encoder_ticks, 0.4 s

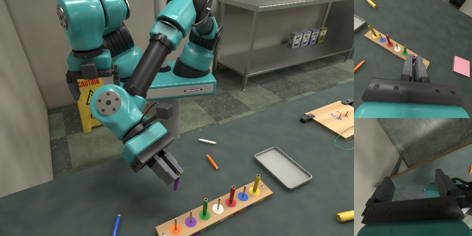R joints -12 23 112 -25 53 28, 553 -236 183, 0 0 -100, 0 100 0, 94. L joints -30 69 73 -89 69 -57, 808 -78 114, 65 56 -51, 65 -76 0, 8. Camera 1130 -121 485, -80 14 -58, 17 98 -1
1911,2304,3319,1765,2649,2372,94,1703,2828,2874,1038,2833,1404,8

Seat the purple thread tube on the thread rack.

1911,2304,3320,1765,2649,2372,94,1722,2812,2962,874,2817,1492,0
